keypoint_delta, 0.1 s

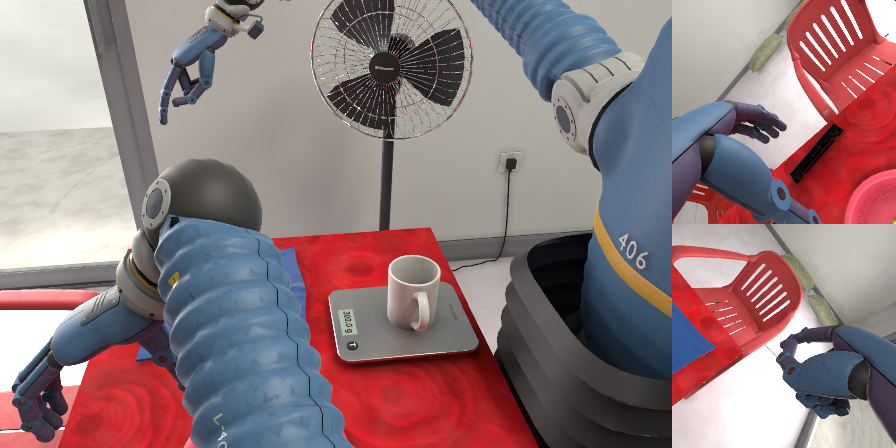R -251 370 1000, 0 100 0, -95 0 -32, 0, tips 35 90 107, 30 118 142, 6 31 68, -9 29 62. L -201 427 361, 0 100 0, 99 0 12, 116, tips 15 27 139, 23 -111 142, 6 -111 142, -10 -112 137. Camera 627, 0 53 85, 100 1 0

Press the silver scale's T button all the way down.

R527504452498501502501501496t500500501i500500500m500500501r500500500 L500500500500500500500500500
